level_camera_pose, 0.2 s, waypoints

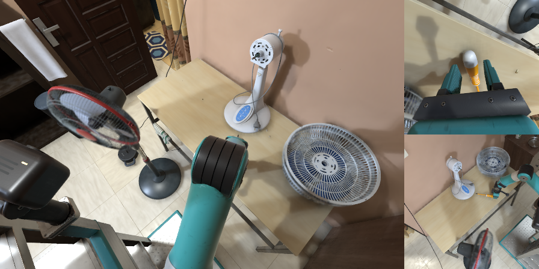R 79 794 301, 1 100 5, -97 0 25, 47. Camera 1589, -5 86 51, 100 6 0
R520699325501600505403500525047

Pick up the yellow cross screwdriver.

R520703326501600505403500525041
